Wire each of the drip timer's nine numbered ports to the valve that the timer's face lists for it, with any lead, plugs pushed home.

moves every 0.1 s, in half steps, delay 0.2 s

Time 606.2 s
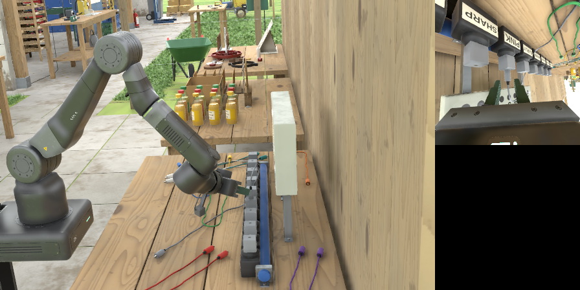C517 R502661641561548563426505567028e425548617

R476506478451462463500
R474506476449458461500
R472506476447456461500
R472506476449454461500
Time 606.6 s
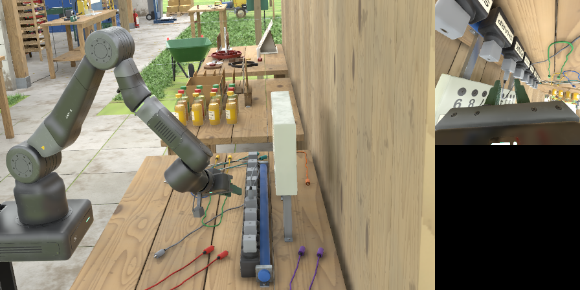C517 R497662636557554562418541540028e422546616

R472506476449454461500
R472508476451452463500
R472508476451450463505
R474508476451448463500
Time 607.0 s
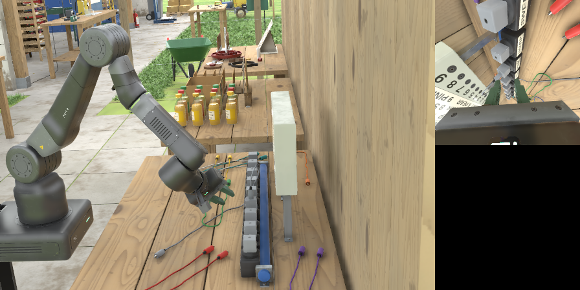C517 R491664630553561559430570491028e419544615

R474506476454448465500
R472506476454448465500
R472506474454446465500
R472508474456444467500
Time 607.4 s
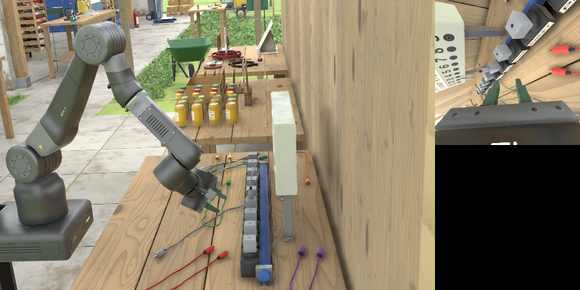C517 R486665625548568556463573443033e417543615

R472508476458444467500
R472506476458442467500
R474506476458442469500
R474506476460440471500
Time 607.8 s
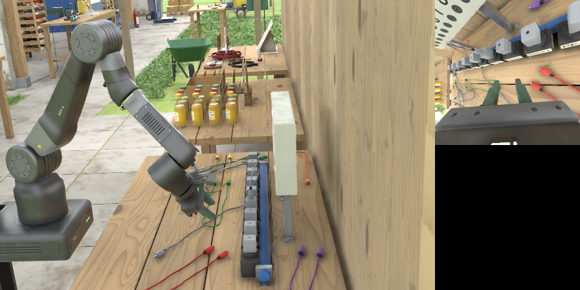C517 R480667619544573552511553416033e415541614

R474506476460440471500
R477506480464442472500
R483510487468448476500
R491530493477462484500
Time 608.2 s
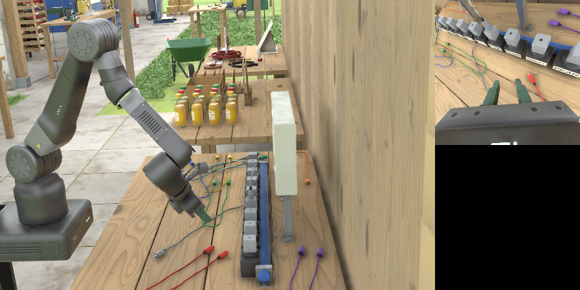C517 R475669613539579547557519420033e413541613

R494548498485476489500
R498544500494488494500
R498530500
R498514502
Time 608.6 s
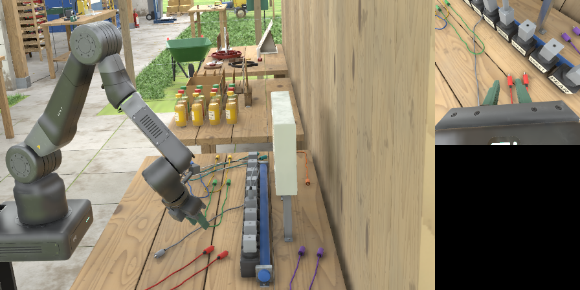C517 R473676612536582545577501437033e418545611

R496504502
R498500502498500500500
hold
hold
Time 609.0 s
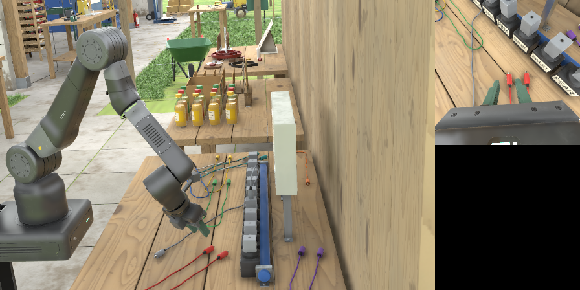C517 R473679612536582545578500437033e420546610

R500504502
R504516506500502500500
R511534511
R515548515500502500500
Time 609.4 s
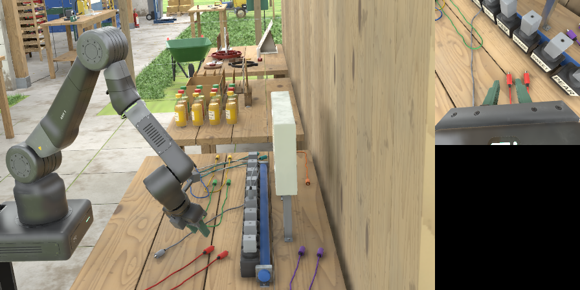C517 R473680612536582544577500437033e421547610

R513548513500504500500
R509540509
R502530506
R500524502
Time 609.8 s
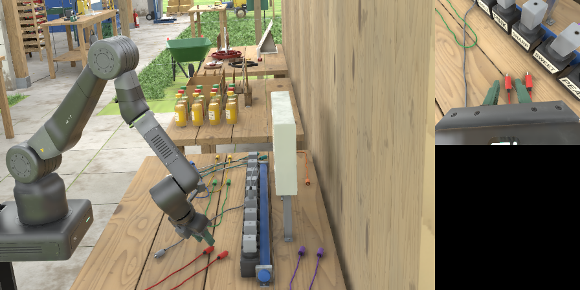C517 R476690615537582544576501435033e428555609

R498516500
R498510502
hold
hold
